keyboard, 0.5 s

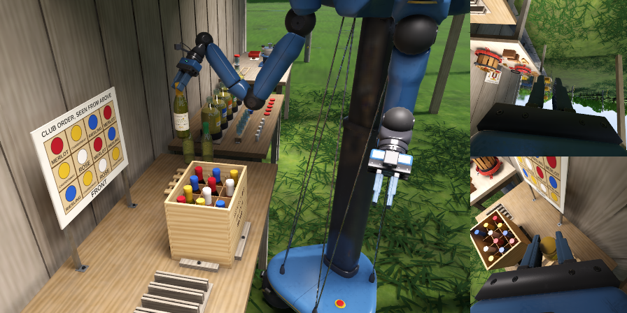R -244 415 1396, -50 72 -49, -70 0 72, 29. L 343 488 678, -33 62 -71, 91 0 -42, 20. Base. Camera 922, -1 47 88, 100 2 0

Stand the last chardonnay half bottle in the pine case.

R> d54 f2 s109 q9 x12
